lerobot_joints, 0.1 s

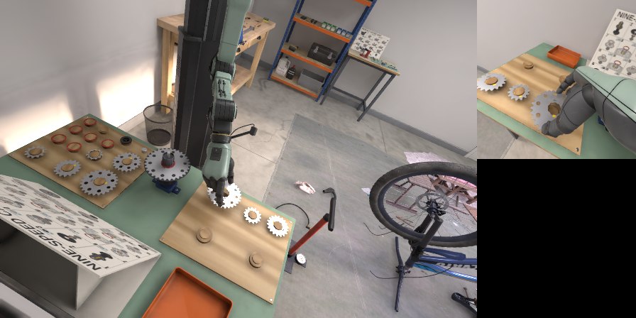R joints 24 -6 106 4 -59 27, 548 -148 52, 25 26 -93, 72 -69 0, 58, tips 20 4 149, 20 108 150, 8 54 76, -13 52 67. Torso joints 754. Base. Camera 900 -448 637, -55 48 -68, 43 87 26
{"j1.pos": 23.6, "j2.pos": -5.9, "j3.pos": 106.3, "j4.pos": 4.1, "j5.pos": -58.7, "j6.pos": 26.8, "grip.pos": 50, "thumb_x.pos": 19.6, "thumb_y.pos": 3.5, "thumb_z.pos": 148.9, "index_x.pos": 19.7, "index_y.pos": 107.5, "index_z.pos": 149.8, "middle_x.pos": 8.0, "middle_y.pos": 53.7, "middle_z.pos": 76.3, "ring_x.pos": -13.5, "ring_y.pos": 52.1, "ring_z.pos": 67.4, "t1.pos": 754.5, "forward.pos": 0.0, "left.pos": 0.0, "turn_left.pos": 0.0}

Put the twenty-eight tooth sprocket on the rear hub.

{"j1.pos": 24.1, "j2.pos": -6.0, "j3.pos": 108.5, "j4.pos": 4.0, "j5.pos": -60.8, "j6.pos": 26.9, "grip.pos": 37, "thumb_x.pos": 19.8, "thumb_y.pos": 17.4, "thumb_z.pos": 148.5, "index_x.pos": 20.4, "index_y.pos": 93.8, "index_z.pos": 149.9, "middle_x.pos": 8.0, "middle_y.pos": 53.2, "middle_z.pos": 76.8, "ring_x.pos": -13.4, "ring_y.pos": 52.2, "ring_z.pos": 67.5, "t1.pos": 754.6, "forward.pos": 0.1, "left.pos": 0.0, "turn_left.pos": 0.0}
